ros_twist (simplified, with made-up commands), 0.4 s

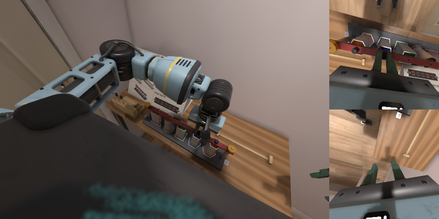R 339 -310 211, 0 0 -100, 91 41 0, 38. L 390 13 128, 1 0 -100, 10 100 0, 13. Base. Head 28 51. Camera 124 36 551, 56 30 -77, 47 -88 0

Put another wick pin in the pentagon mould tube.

right_twist: {linear: {x: 0.000, y: 0.000, z: 0.000}, angular: {x: 0.00, y: 0.00, z: 0.00}}
right_gripper: {position: 0.038}
left_twist: {linear: {x: 0.000, y: 0.000, z: 0.001}, angular: {x: 0.00, y: 0.00, z: 0.00}}
left_gripper: {position: 0.028}
cmd_vel: {linear: {x: 0.000, y: 0.000}, angular: {z: 0.000}}
head: {pan: 0.00, tilt: 0.00}
